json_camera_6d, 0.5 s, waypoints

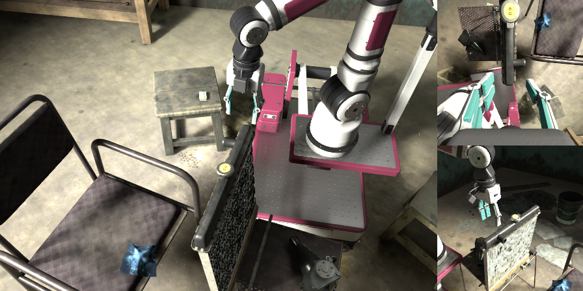R 64 -92 1000, -1 68 73, -94 -25 23, 62. Camera 1696, -1 -64 -77
{"arm": {"position": [0.064, -0.092, 1.000], "rotation": [-0.341, 0.689, -0.640, -0.940, -0.254, 0.227], "gripper": 0.062}}

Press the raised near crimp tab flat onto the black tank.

{"arm": {"position": [-0.021, 0.048, 0.888], "rotation": [-0.344, 0.706, -0.619, -0.887, -0.028, 0.461], "gripper": 0.062}}
